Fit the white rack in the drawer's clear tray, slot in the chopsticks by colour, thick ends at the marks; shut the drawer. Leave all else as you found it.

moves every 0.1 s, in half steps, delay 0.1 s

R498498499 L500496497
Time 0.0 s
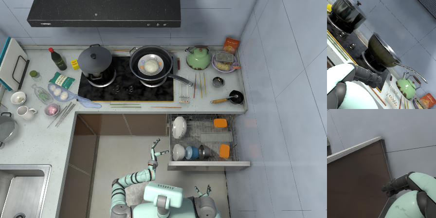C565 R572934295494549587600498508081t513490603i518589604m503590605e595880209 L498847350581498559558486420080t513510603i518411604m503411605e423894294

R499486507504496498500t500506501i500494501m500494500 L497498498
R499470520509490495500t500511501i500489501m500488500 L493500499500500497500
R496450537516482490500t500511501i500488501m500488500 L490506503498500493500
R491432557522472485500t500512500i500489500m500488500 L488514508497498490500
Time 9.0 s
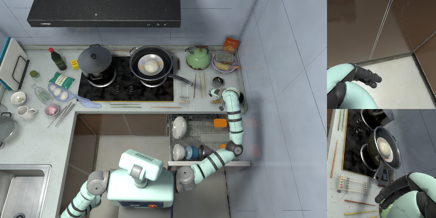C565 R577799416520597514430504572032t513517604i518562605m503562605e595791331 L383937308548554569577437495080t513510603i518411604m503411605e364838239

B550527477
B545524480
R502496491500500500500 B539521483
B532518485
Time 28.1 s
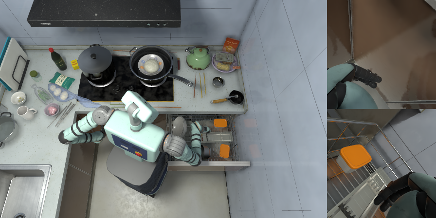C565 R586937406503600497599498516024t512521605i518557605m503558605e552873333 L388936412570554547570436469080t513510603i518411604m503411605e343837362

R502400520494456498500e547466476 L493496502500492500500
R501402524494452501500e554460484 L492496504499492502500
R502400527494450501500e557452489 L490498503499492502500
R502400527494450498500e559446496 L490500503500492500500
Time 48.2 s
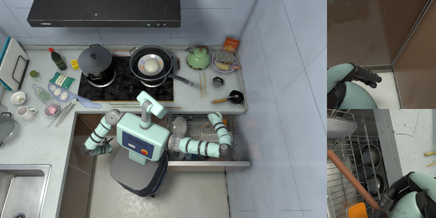C565 R595897409537591481468531590000t515531590i516547591m506537557e588816333 L373988402527561574584447514080t513510603i518411604m503411605e365882354

R532588472519526518500
R532592472522526517500
R533592475523524516500
R531586481518520512500
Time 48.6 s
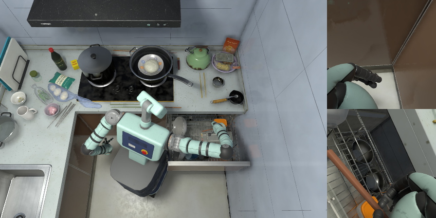C565 R602918403520597488484515598000t515531590i516547591m506537557e591821333 L373988402527561574584447514080t513510603i518411604m503411605e365882354

R527580486514514508500
R527584488512508504500
R530592488507506501500
R530594491503504500500
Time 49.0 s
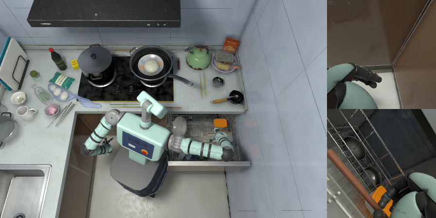C565 R608938399512599498494503600000t515531590i516547591m506537557e595836333 L373988402527561574584447514080t513510603i518411604m503411605e365882354

R529590495
R526576500
R517560504
R509542502
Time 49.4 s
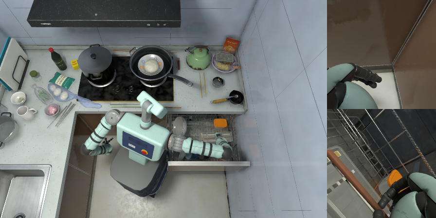C565 R614958397511599499496502600000t515531590i516547591m506537557e598851340 L373988402527561574584447514080t513510603i518411604m503411605e365882354

R504524501
R502510501
hold
hold
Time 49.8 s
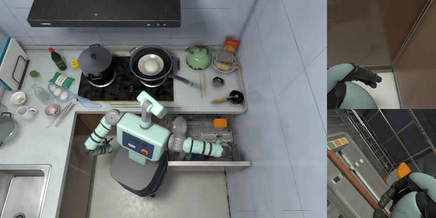C565 R615965397512599499496502600000t515531590i516547591m506537557e598857343 L373988402527561574584447514080t513510603i518411604m503411605e365882354

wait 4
R497496500
hold
hold
R497502500500502500500
R497510500500506500500
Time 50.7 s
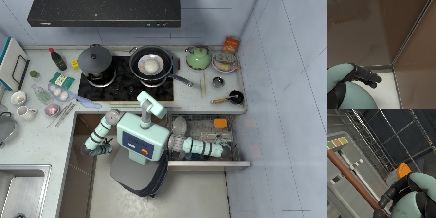C565 R615965398512599499496502600000t515531590i516547591m506537557e598858343 L373988402527561574584447514080t513510603i518411604m503411605e365882354

R497514498501506498500
R498512496
R498506499500502500500
R497500500
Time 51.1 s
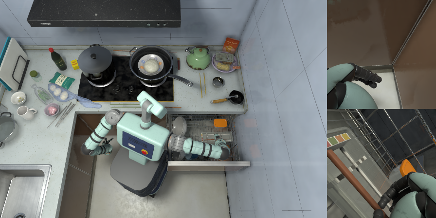C565 R615969397512599499499501600000t515531590i516547591m506537557e597862341 L373988402527561574584447514080t513510603i518411604m503411605e365882354

hold
hold
Rt501501500i500499500
Rt500501500i500499500
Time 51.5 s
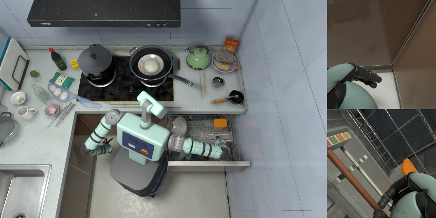C565 R615969397512599498500502600000t515531590i516547591m506537557e597862341 L373988402527561574584447514080t513510603i518411604m503411605e365882354

Rt500499500i500501500
Rt500498500i500502500
Rt500497500i500503500
Rt500497500i500503500
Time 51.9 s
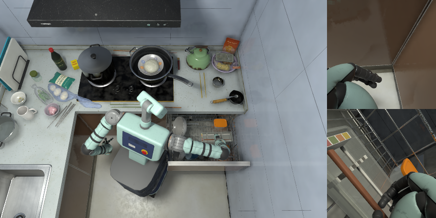C565 R615969397512599498500502600001t515529590i516549592m506537557e597862341 L373988402527561574584447514080t513510603i518411604m503411605e365882354

Ri500503500m500500502
Rm500500504
Ri499501500m500500504
Rm500500503
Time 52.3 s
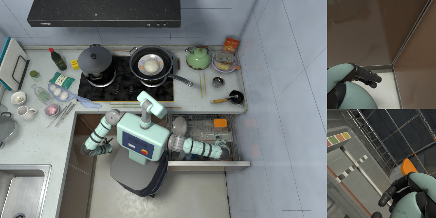C565 R615969397512599498500502600005t515527590i516552592m506537560e597862341 L373988402527561574584447514080t513510603i518411604m503411605e365882354

hold
R498492499
R497486500m500500501
R497480500
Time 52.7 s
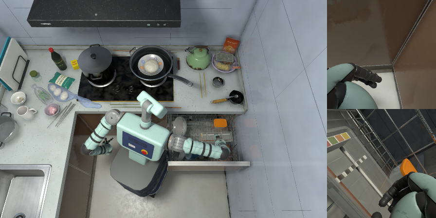C565 R615969397512599498500502600005t515527590i515552592m506537562e597862341 L373988402527561574584447514080t513510603i518411604m503411605e365882354

R498472499
R498462499
R498454493
R497448478
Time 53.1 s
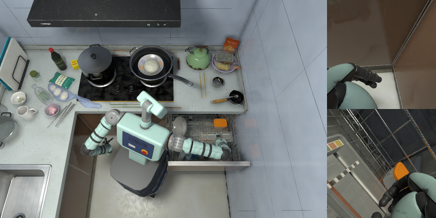C565 R615962397512599498500502600005t515527590i515552592m506537562e597857339 L373988402527561574584447514080t513510603i518411604m503411605e365882354

R497456475
R497478488
hold
hold
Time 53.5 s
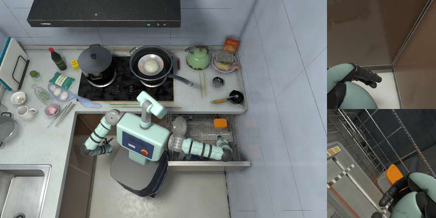C565 R615955394512599498500502600005t515527590i515552592m506537562e597849336 L373988402527561574584447514080t513510603i518411604m503411605e365882354

hold
R497474500501498498500
R499452502502496497500
R499430507507492498500
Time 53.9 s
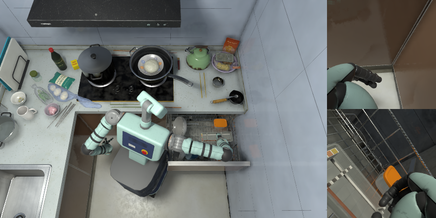C565 R615952394513599499499501600005t515527590i515552592m506537562e597847336 L373988402527561574584447514080t513510603i518411604m503411605e365882354

R500414513512486497500
R502406517517478495500
R503404518522472495500
R502404520527466496500
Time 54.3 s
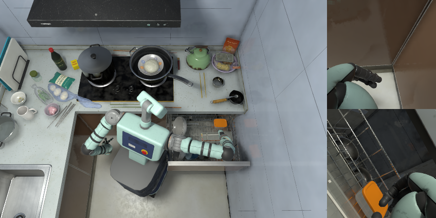C565 R616933398516598511486491599005t515527590i515552592m506537562e595834334 L373988402527561574584447514080t513510603i518411604m503411605e365882354

R501404524529462495500
R502402530530462498500
R503400535527460501500
R500400541524460502500
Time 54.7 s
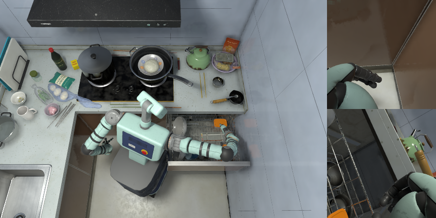C565 R617912405512593536459472587005t515527590i515552592m506537562e592825331 L373988402527561574584447514080t513510603i518411604m503411605e365882354

R498400547522460502500
R495402555517460501500
R491406562514460501500
R486414568510462500500
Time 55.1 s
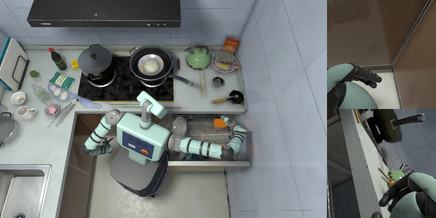C565 R616891416497587550436460565005t515527590i515552592m506537562e592825333 L373988402527561574584447514080t513510603i518411604m503411605e365882354

R481420572507464498500
R475430580502464494500e523538564
R467440586498466493500e522536581
R459454593495468491500e515530596
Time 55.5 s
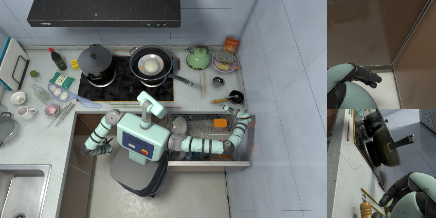C565 R611875433485585550419460543005t515527590i515552592m506537562e597833343 L373988402527561574584447514080t513510603i518411604m503411605e365882354

R454470593494468488500
R448484594492470484500
R445496594492472481500
R443508590492472478500
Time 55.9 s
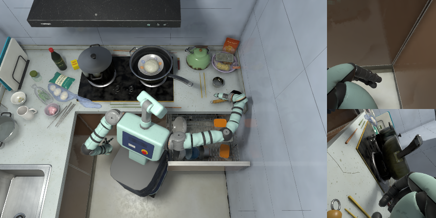C565 R599870457482590539406472521005t515527590i515552592m506537562e598839373 L373988402527561574584447514080t513510603i518411604m503411605e365882354

R441518586493474477500
R440528582494476475500
R439536579496480476500
R443542575498486483500
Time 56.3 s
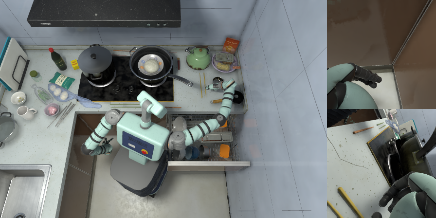C565 R588876474490594532401488505005t515527590i515552592m506537562e591839391 L373988402527561574584447514080t513510603i518411604m503411605e365882354

R449544567499492489500
R459540552501496493500
R468536536
R481530521
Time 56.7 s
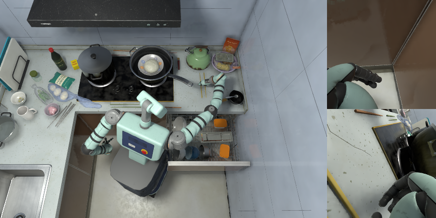C565 R578885488495595531400495499005t515527590i515552592m506537562e580842408 L373988402527561574584447514080t513510603i518411604m503411605e365882354

R493522509
R496510502
hold
R500498497500500500500
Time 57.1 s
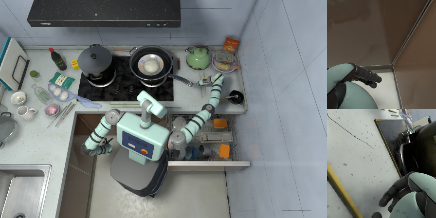C565 R576889490495595531400495499005t515527590i515552592m506537562e576845412 L373988402527561574584447514080t513510603i518411604m503411605e365882354

hold
hold
R498496496
hold
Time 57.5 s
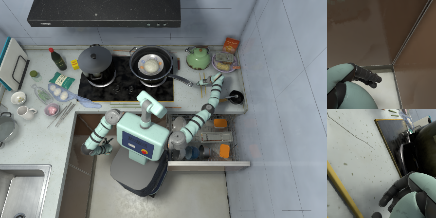C565 R576889490495595531400495499005t515527590i515552592m506537562e576845413 L373988402527561574584447514080t513510603i518411604m503411605e365882354

R501504496
R502516494500502500500
R501526496
R501530496
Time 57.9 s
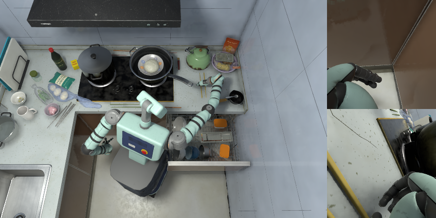C565 R577892490495595531400495500005t515527590i515552592m506537562e576846412 L373988402527561574584447514080t513510603i518411604m503411605e365882354

R500524497
R497512498
R495504496
R494498498
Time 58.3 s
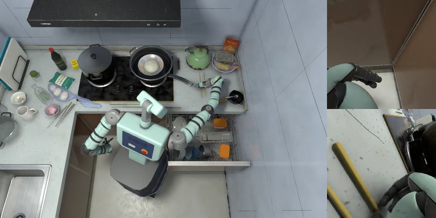C565 R577897490495595531400495500005t515527590i515552592m506537562e576849412 L373988402527561574584447514080t513510603i518411604m503411605e365882354

R494498498
hold
hold
Rt500502500i501497500
Rt500504500i501495500
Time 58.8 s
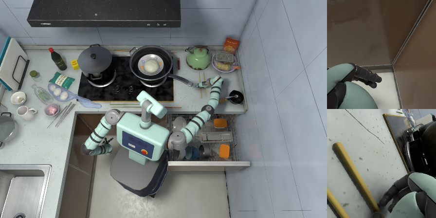C565 R576897490495595531400495500005t515527590i515552592m506537562e576849412 L373988402527561574584447514080t513510603i518411604m503411605e365882354

hold
Rt500503500i500495500
R498500496t500503500i500495500
Rt500499500i500499500
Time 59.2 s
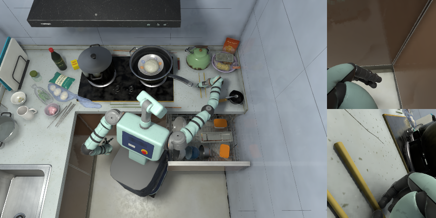C565 R576897490495595531400495500000t515530590i515547592m506537562e576849412 L373988402527561574584447514080t513510603i518411604m503411605e365882354

R500500497t500502498i500498498m500500498
Rm500500497
R500498497t501504498i501496498
Rm500500497
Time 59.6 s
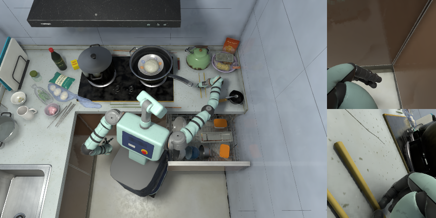C565 R576897490495595531400495500000t515530590i516547591m506537560e576849412 L373988402527561574584447514080t513510603i518411604m503411605e365882354

Rt500502499i500497499m500500497
Rt500501500i500498500
hold
Rt500502500
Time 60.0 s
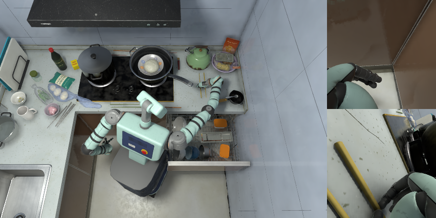C565 R576897490495595531400495500000t515530590i516546591m506537557e576849412 L373988402527561574584447514080t513510603i518411604m503411605e365882354

R500492497
R500488497
R497478498
R497470498
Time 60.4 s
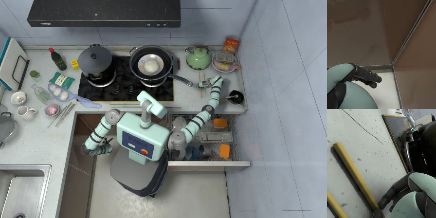C565 R576896490495595531400495500000t515530590i516546592m506537557e576849412 L373988402527561574584447514080t513510603i518411604m503411605e365882354

R498464496
R499460492
R504450473
R510438449
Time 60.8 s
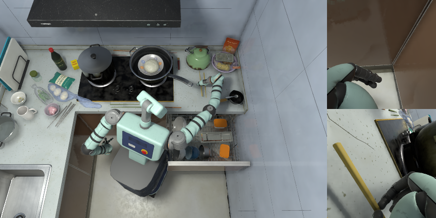C565 R576888489496595531400495500000t515530590i516546592m506537557e578845411 L373988402527561574584447514080t513510603i518411604m503411605e365882354

R513434429
R515438417500502503500
R516446413501508508500
R517454411502516514500
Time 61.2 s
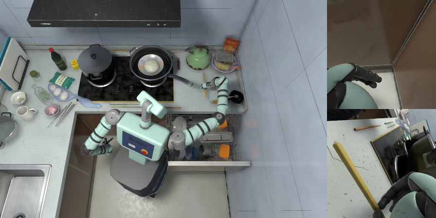C565 R579875473496595532400495502000t515530590i516546592m506537557e590838394 L373988402527561574584447514080t513510603i518411604m503411605e365882354

R516462413505522519500
R516470416508528522500
R516476416508532522500
R515482417508532519500
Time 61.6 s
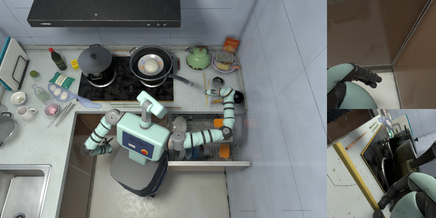C565 R583867455490592538404481520000t515530590i516546592m506537557e598836368 L373988402527561574584447514080t513510603i518411604m503411605e365882354

R514490419509532515500
R514498422508532512500
R514508422507534508500
R516516423503536505500
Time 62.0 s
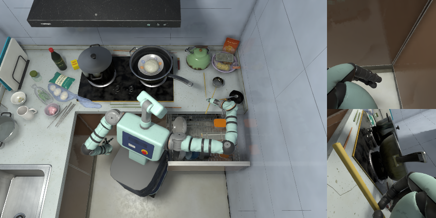C565 R587866437492588547415470542000t515530590i516546592m506537557e596828342 L373988402527561574584447514080t513510603i518411604m503411605e365882354

R517526421500538503500
R518538423498542499500
R518550430492546497500e454466448
R519558438488546496500
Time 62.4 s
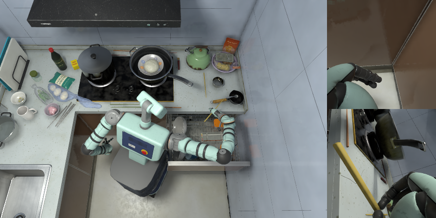C565 R591874420507588547432469567000t515530590i516546592m506537557e584814325 L373988402527561574584447514080t513510603i518411604m503411605e365882354

R519562451485546493500
R518564461482546493500
R517562470480542497500
R513560477480540497500
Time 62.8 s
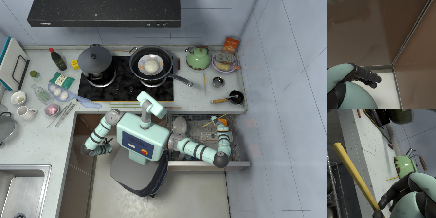C565 R597889410524592531460481589000t515530590i516546592m506537557e579810320 L373988402527561574584447514080t513510603i518411604m503411605e365882354

R512554484480536497500
R510548490481532498500
R512554492483528499500
R515566491484526500500
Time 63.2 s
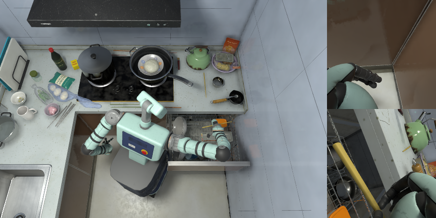C565 R600904406531595507487497599000t515530590i516546592m506537557e584809330 L373988402527561574584447514080t513510603i518411604m503411605e365882354

R521584493490518500500
R524598496496508499500
R524602502
R523604506
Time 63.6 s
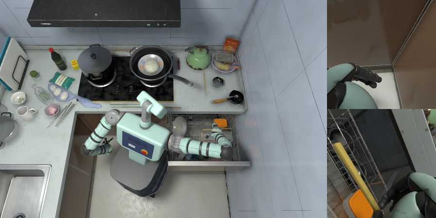C565 R605923404531595499496502600000t515530590i516546592m506537557e591822333 L373988402527561574584447514080t513510603i518411604m503411605e365882354

R523604510
R522602517
R519598521501500498500
R517590521
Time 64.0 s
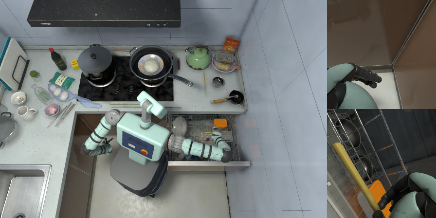C565 R611947407531595499496502600000t515530590i516546592m506537557e597847334 L373988402527561574584447514080t513510603i518411604m503411605e365882354

R514574521
R509558517
R506538512
R501520508
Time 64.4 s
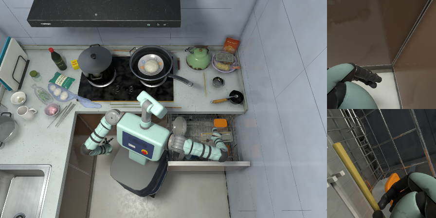C565 R614963410531595499497502600000t515530590i516546592m506537557e596865339 L373988402527561574584447514080t513510603i518411604m503411605e365882354

R499508504
hold
hold
hold
R498502503500502500500
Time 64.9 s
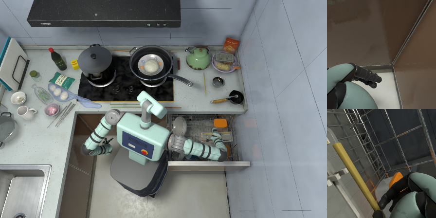C565 R614965411531595500496502600000t515530590i516546592m506537557e595868340 L373988402527561574584447514080t513510603i518411604m503411605e365882354

R499508504500504500500
R499510504
R500510503501502498500
hold
